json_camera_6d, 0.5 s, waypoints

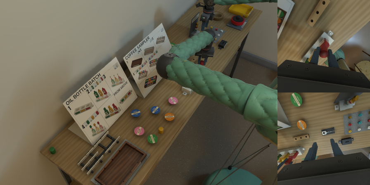R 452 -448 1806, 1 66 75, 57 -62 54, 44. L 405 -190 1686, 1 66 76, 99 10 -9, 26. Base. Camera 1270, -1 -66 -75
{"right": {"position": [0.452, -0.448, 1.806], "rotation": [-0.821, -0.426, 0.379, 0.570, -0.622, 0.537], "gripper": 0.044}, "left": {"position": [0.405, -0.190, 1.686], "rotation": [0.137, -0.749, 0.648, 0.991, 0.099, -0.094], "gripper": 0.026}, "base": [0.000, 0.000, 0.000]}

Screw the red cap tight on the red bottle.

{"right": {"position": [0.452, -0.448, 1.806], "rotation": [-0.821, -0.431, 0.375, 0.572, -0.620, 0.537], "gripper": 0.044}, "left": {"position": [0.405, -0.190, 1.687], "rotation": [0.235, -0.734, 0.637, 0.972, 0.173, -0.160], "gripper": 0.041}, "base": [0.000, -0.001, 0.000]}
